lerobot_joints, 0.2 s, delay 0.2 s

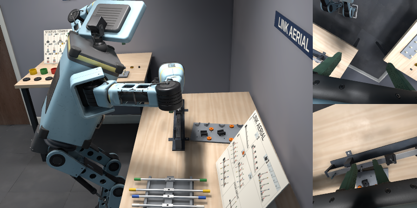R joints 128 45 -95 123 95 -87 101, 422 -171 901, -1 0 -100, 40 92 0, 38. L joints 44 117 25 125 135 -103 43, 290 355 1136, 0 0 -100, 0 100 0, 110. Torso joints 361. Base. Camera 37 -1468 1628, 21 86 -46, 96 -27 -7
{"right_j1.pos": 127.7, "right_j2.pos": 44.5, "right_j3.pos": -95.1, "right_j4.pos": 122.6, "right_j5.pos": 94.9, "right_j6.pos": -87.4, "right_j7.pos": 101.0, "right_grip.pos": 34, "left_j1.pos": 44.2, "left_j2.pos": 117.1, "left_j3.pos": 24.8, "left_j4.pos": 125.1, "left_j5.pos": 135.4, "left_j6.pos": -102.6, "left_j7.pos": 43.2, "left_grip.pos": 100, "t1.pos": 360.5, "forward.pos": 0.0, "left.pos": 0.0, "turn_left.pos": 0.0}

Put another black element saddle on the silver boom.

{"right_j1.pos": 123.6, "right_j2.pos": 45.2, "right_j3.pos": -97.8, "right_j4.pos": 104.0, "right_j5.pos": 91.0, "right_j6.pos": -83.9, "right_j7.pos": 72.1, "right_grip.pos": 34, "left_j1.pos": 44.0, "left_j2.pos": 117.1, "left_j3.pos": 24.7, "left_j4.pos": 125.2, "left_j5.pos": 135.3, "left_j6.pos": -102.5, "left_j7.pos": 43.2, "left_grip.pos": 100, "t1.pos": 361.3, "forward.pos": 0.0, "left.pos": 0.0, "turn_left.pos": 0.0}
